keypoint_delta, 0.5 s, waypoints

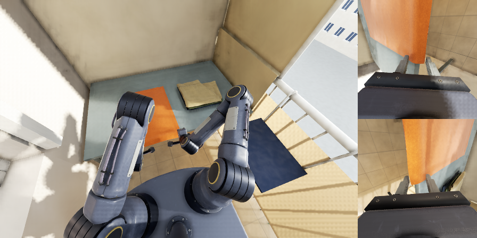R 6 756 396, -21 72 66, -23 -69 68, 45. L -252 756 310, -22 72 66, 22 69 -68, 46. Base. Camera 1542, 0 83 56, 100 0 0

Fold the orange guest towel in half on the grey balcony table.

R497501507501499500501500500 L498500508499500499499500499 B500500500
